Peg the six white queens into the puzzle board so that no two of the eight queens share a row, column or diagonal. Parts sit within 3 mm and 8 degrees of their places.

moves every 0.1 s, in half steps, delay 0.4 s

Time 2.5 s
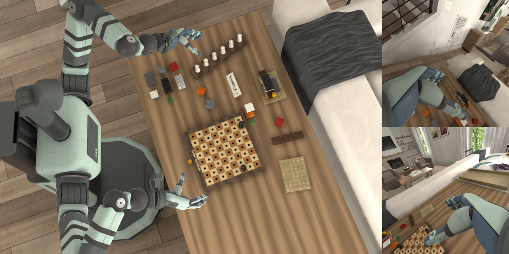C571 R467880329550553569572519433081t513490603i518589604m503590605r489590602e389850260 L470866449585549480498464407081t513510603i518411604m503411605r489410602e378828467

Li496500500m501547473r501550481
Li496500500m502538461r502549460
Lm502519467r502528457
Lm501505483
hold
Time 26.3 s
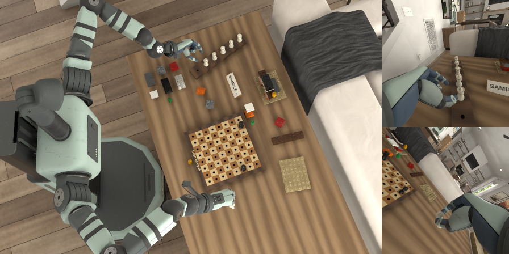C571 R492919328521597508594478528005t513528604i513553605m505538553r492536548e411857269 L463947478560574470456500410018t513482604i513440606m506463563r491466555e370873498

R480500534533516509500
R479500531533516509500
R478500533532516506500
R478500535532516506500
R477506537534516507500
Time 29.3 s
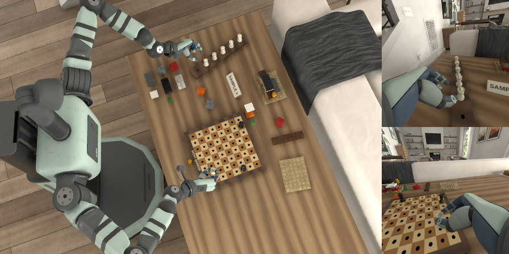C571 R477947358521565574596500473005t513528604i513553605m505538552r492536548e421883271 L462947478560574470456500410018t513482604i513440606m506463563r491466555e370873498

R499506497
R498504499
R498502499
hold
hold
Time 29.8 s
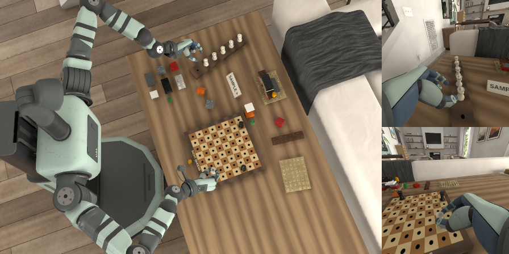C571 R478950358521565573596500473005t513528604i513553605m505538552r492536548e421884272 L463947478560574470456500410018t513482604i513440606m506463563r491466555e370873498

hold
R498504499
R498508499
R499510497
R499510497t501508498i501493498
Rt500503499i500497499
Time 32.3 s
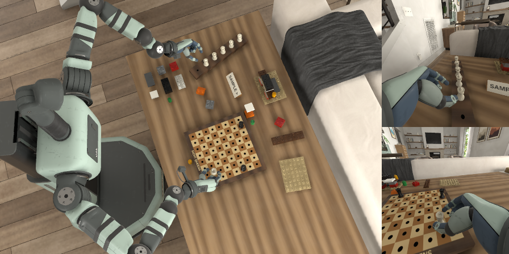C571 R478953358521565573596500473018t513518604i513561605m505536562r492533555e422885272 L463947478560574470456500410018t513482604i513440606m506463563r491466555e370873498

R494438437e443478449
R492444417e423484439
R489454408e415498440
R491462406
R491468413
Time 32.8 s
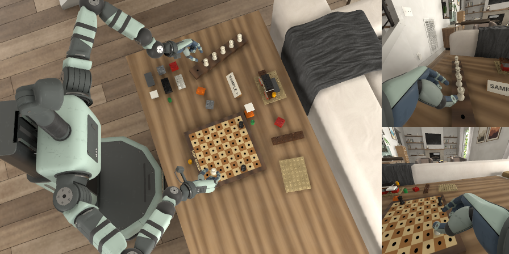C571 R477939352521565573596500473018t513518604i513561605m505536562r492533555e413878263 L463947478560574470456500410018t513482604i513440606m506463563r491466555e370873498

R492478428
R494484443
R497488459
R496492473
R498496487
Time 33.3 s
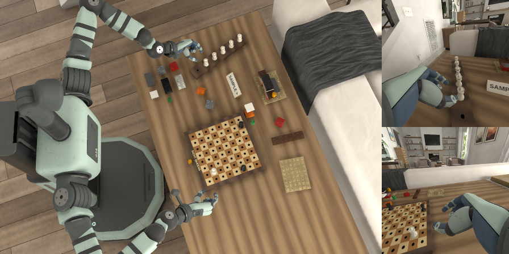C571 R475928327521564574596500473018t513518604i513561605m505536562r492533555e391880250 L462946478561574470456500410018t513482604i513440606m506463563r491466555e370873498

hold
hold
hold
L510508495
L522518486
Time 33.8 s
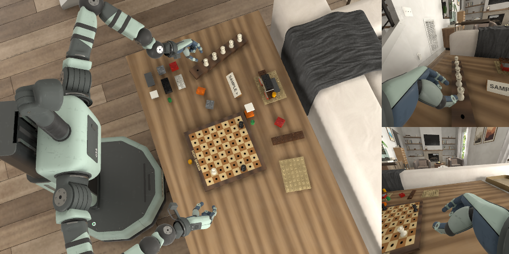C571 R475926320521565574596500473018t513518604i513561605m505536562r492533555e386882248 L462946478561574470456500410018t513482604i513440606m506463563r491466555e370873498

L527524482
L524522485
L514514490
L506506494
hold
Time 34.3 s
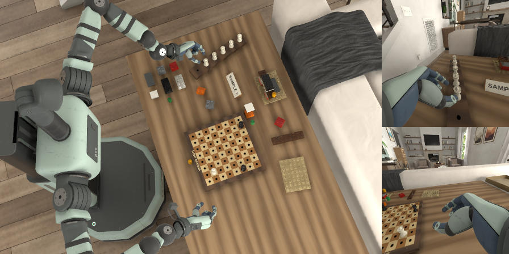C571 R475926321521565573596500473018t513518604i513561605m505536562r492533555e386882249 L466950476560574471456500410018t513482604i513440606m506463563r491466555e379871495

hold
hold
Lt500497500i500505500
Lt500495500i500506500
Li500507500
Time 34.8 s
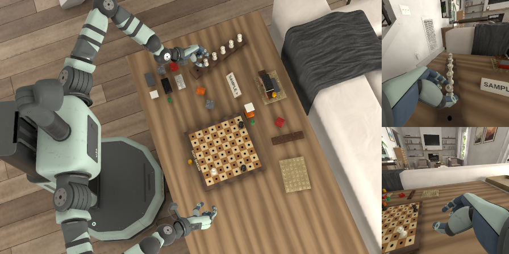C571 R475926321521565574596500473018t513518604i513561605m505536562r492533555e386882248 L469952475561574471456500410018t513482604i513440606m506463563r491466555e384870493

Lt500496500i500507500
Lt500496500i501507500
Lt500496500i501507500
Lt500499500i501504499
Lt500495498i501507497m500500499r500500499
L498500499t500490497i501511496m500500497r500500497
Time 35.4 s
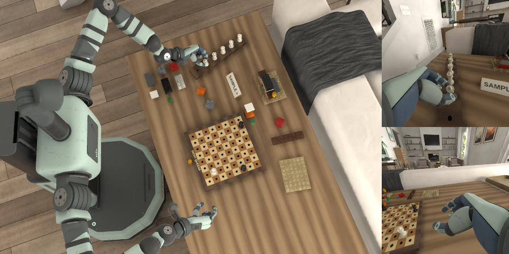C571 R475926321521565573596500473018t513518604i513561605m505536562r492533555e386882249 L469952475560574471456500410008t513476605i513449606m506463563r491466555e384870493

Lt501488496i502512495
Lt501489497i502512496m500500497
Li502512496m500500497r500500498
Lr500500498
Lt502489497m500500497r500500498
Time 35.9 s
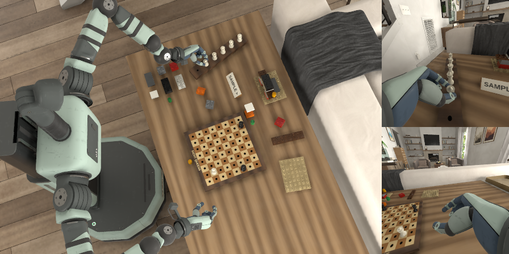C571 R475926321521565573596500473018t513518604i513561605m505536562r492533555e386882249 L469952475561574471456500410006t512475604i513451606m506463560r491466553e384870493

Lr500499498
L498494499
L497484501m500500498r500499498
L497470501500498500500
L498456499
L504446487500500500500m500499498r500499498
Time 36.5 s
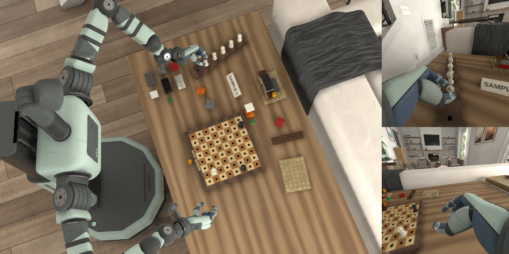C571 R475926321521565573596500473018t513518604i513561605m505536562r492533555e386882249 L469952475560574471456500410006t513475604i513451606m506463556r491465549e384870493

L511444466500504500500
L524452441500508500500
L534470418500514500500
L538486405500520500500
L539496403500522500500
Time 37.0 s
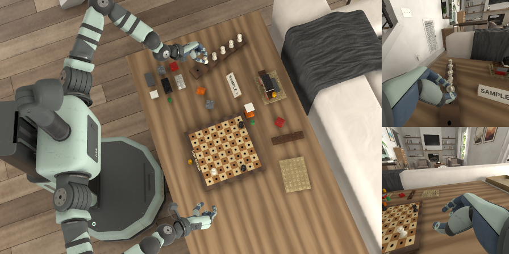C571 R475926321521565573596500473018t513518604i513561605m505536562r492533555e386882249 L470941472560574470456500410006t513475604i513451606m506462553r491464547e382865492

L539498403498526499500
L539498403498528499500
L540498404500530500500
L540498406500532500500
L540498404500532500500e545510460
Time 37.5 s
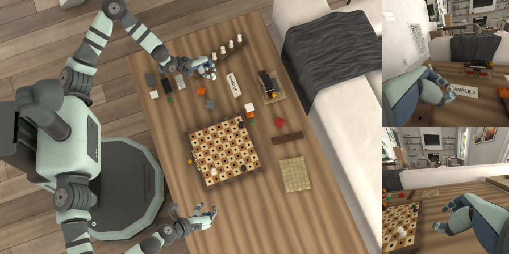C571 R475927320521565574596500473018t513518604i513561605m505536562r492533555e386882249 L480937448554574460441500420006t513475604i513451606m506462553r491464546e398857481

R497498501 L538498405500530500500e544512458
L538498405498530499500e544510451
L538498405498530499500e543510447
L538498405500528500500e542514442
L538498405501526498500
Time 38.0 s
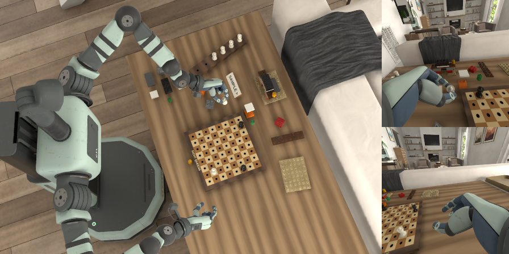C571 R475926321521565574596500473018t513518604i513561605m505536562r492533555e386882248 L491937421540574447420500439006t513475604i513451606m506462553r491464546e411858469

L538498405499522497500
L536502411498518499500
L532512418500512500500
L524524434500506500500
L517532455
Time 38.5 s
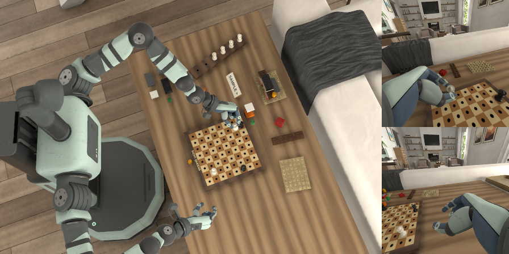C571 R475926320521565574596500473018t513518604i513561605m505536562r492533555e386882248 L501937395526574438408500461006t513475604i513451606m506462553r491464546e422861453

L509536478
L502532494
L498522499
L497512501
L497506503
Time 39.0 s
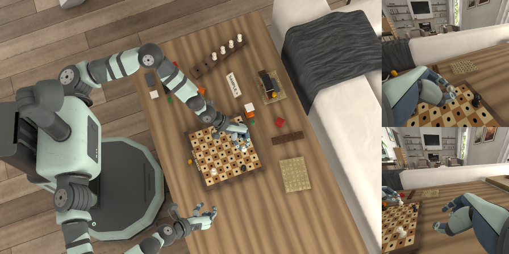C571 R475926320521564574596500473018t513518604i513561605m505536562r492533555e386882248 L508944380522574437406499467006t513475604i513451606m506462553r491464546e429869439

hold
hold
hold
hold
hold
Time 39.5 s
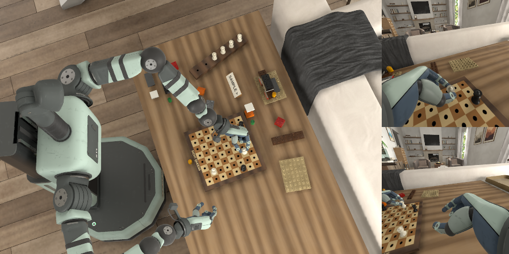C571 R475926320521564574596500473018t513518604i513561605m505536562r492533555e386882248 L508948379522574437406500467006t513475604i513451606m506462553r491464546e429872439

hold
L499498504
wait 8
L498502499499500504500
L501504498496500507500
L501504498
L500504500499500502500
L499504502
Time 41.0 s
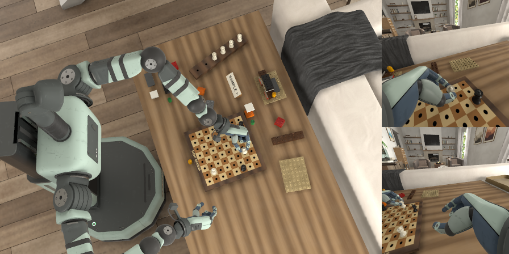C571 R475926320521564574596500473018t513518604i513561605m505536562r492533555e386882248 L508948380521574436406499467006t513475604i513451606m506462553r491464546e429872439

L497504501
L497504501
L497504501
hold
hold
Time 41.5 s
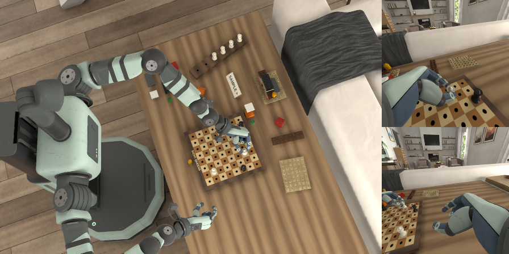C571 R475926320521564574596500473018t513518604i513561605m505536562r492533555e386882248 L508950379520574435406496467006t513475604i513451606m506462553r491464546e430874438

hold
L497504501
L497510501
L499510502
L499508502t502491498i501509497
Lt500497499i500503499
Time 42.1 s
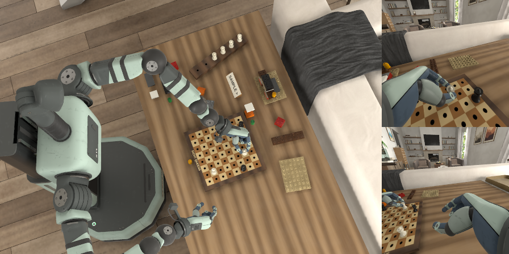C571 R475926320521564574596500473018t513518604i513561605m505536562r492533555e386882248 L508951379520574435406496467006t513475604i513451606m506462553r491464546e430874438

Lt499500500i500499500
Lt499501500
Lt500501500
Lt500501500i500499500
Lt500503500i500497500
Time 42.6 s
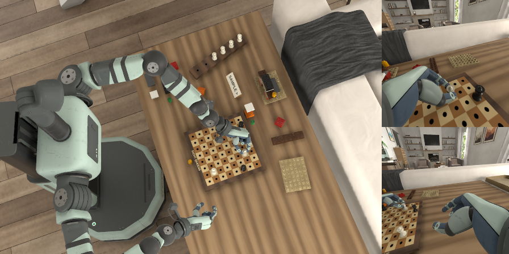C571 R475926320521564574596500473018t513518604i513561605m505536562r492533555e386882248 L508953379520574435406496467007t513476604i513450606m506462553r491464546e430876437

Lt500507500i500491499m500501502r500501503
Lt500507500i500491499m500501503r500501504
L497498501t500504500m500501506r500501504
Lt500501500m500501506r500501505
Lt500499500m499500505r500501504
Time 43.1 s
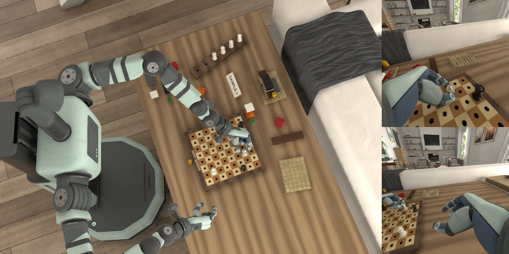C571 R475926320521564574596500473018t513518604i513561605m505536562r492533555e386882248 L508953379520574435406496467011t513478604i513447606m506462553r491464547e430876437

Lm499500503r500501504
Lm500500502
hold
hold
L497484501
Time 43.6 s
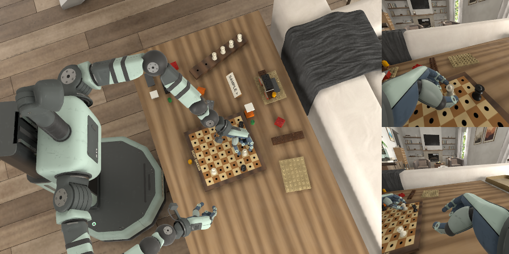C571 R475926320521564574596500473018t513518604i513561605m505536562r492533555e386882248 L508953379520574435406496467019t513483604i513439605m505464561r491466554e430876437

L496470505
L492454516
L487450532500498500500
L480456561500494500500
L470472585500490500500
L463486599500484500500
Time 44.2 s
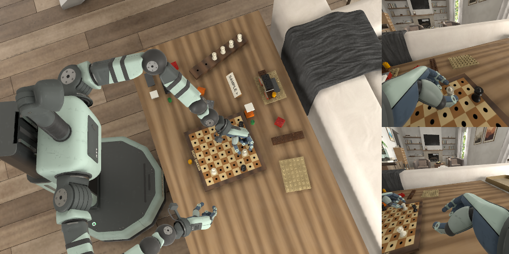C571 R475926320521564574596500473018t513518604i513561605m505536562r492533555e386882248 L508949380520574435406496467018t513482604i513439605m505464562r491466555e429872439

L461494605502478501500e465486573
L460498607502474501500e462488570
L460500609503472499500
L458500608503470499500
L458500608503468499500
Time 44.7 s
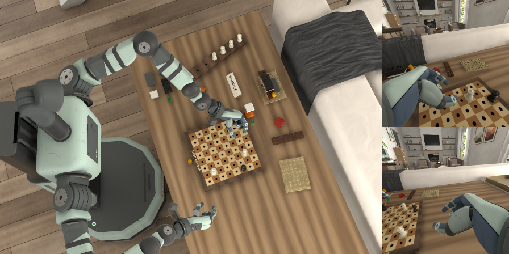C571 R475926321521564574596500473018t513518604i513561605m505536562r492533555e386882248 L501941399526574438410496457018t513482604i513439605m505464562r491466555e421863456

L460498607503468499500
L460498607502468501500
L460500609502468501500
L458500608503468499500
L458500608503470499500
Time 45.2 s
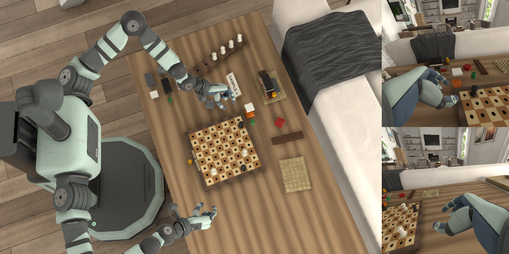C571 R475926320521564574596500473018t513518604i513561605m505536562r492533555e386881248 L491941428542575449425498434018t513482604i513439605m505464562r491466555e409860472

L461498605503472499500e445514545
L461500603502476501500e439516545
L462504601502482501500
L466506590501488498500
L470510578
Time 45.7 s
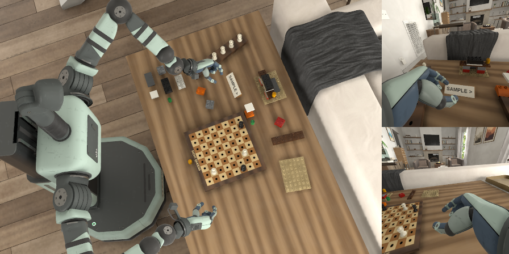C571 R475926321521564574596500473018t513518604i513561605m505536562r492533555e386882248 L480941457555575464446499416018t513482604i513439605m505464562r491466555e395861485

L479512558
L484516543
L490516524
L497512509
L497508501
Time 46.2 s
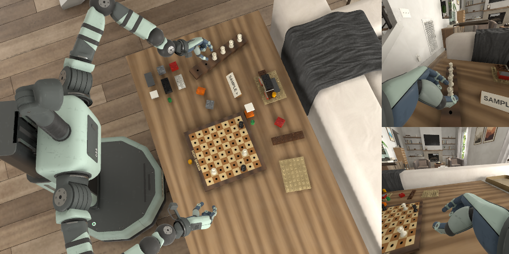C571 R475926321521565574596500473018t513518604i513561605m505536562r492533555e386882249 L472943481559575471457500410018t513482604i513439605m505464562r491466555e379868494

L498504499
hold
hold
hold
hold
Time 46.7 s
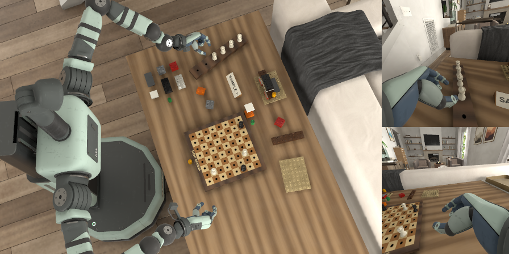C571 R475926321521565573596500473018t513518604i513561605m505536562r492533555e386881249 L471947486559575471457500410018t513482604i513439605m505464562r491466555e377870495

hold
L499498497
hold
hold
hold
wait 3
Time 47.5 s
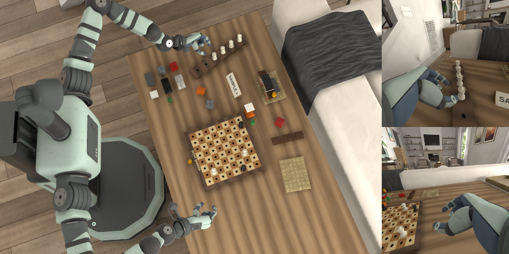C571 R475926321521565573596500473018t513518604i513561605m505536562r492533555e386882249 L471947485560575471457500410018t513482604i513439605m505464562r491466555e377870495

hold
hold
L511508493
L524518485
L529524482
L524520485
L516514491
L508508496
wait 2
